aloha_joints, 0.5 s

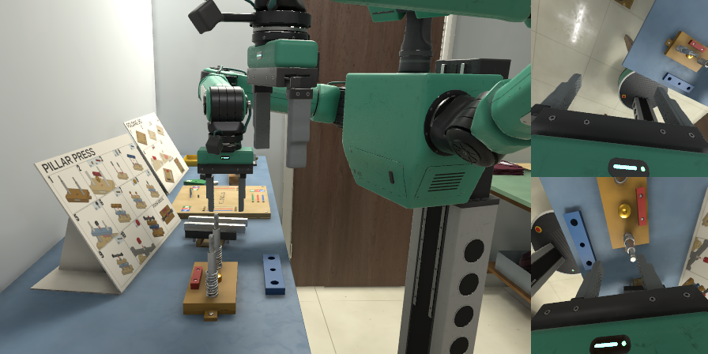R joints 98 13 -95 97 -82 86 9, 525 42 168, -1 -1 -100, 96 -27 0, 51. L joints 137 58 -119 100 114 -97 37, 538 375 348, 0 0 -100, 0 -100 0, 110. Torso joints 625. Base. Camera 707 829 431, -31 -92 -24, -95 32 2
[2.383, 1.018, -2.081, 1.749, 1.998, -1.701, 0.653, 1.00, 1.718, 0.231, -1.657, 1.698, -1.434, 1.508, 0.161, 0.47, 0.625, 0.000, 0.000, 0.000]

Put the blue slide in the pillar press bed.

[2.381, 1.019, -2.082, 1.750, 1.996, -1.698, 0.653, 1.00, 1.700, 0.190, -1.690, 1.868, -1.472, 1.452, 0.368, 0.47, 0.627, 0.000, 0.000, 0.000]
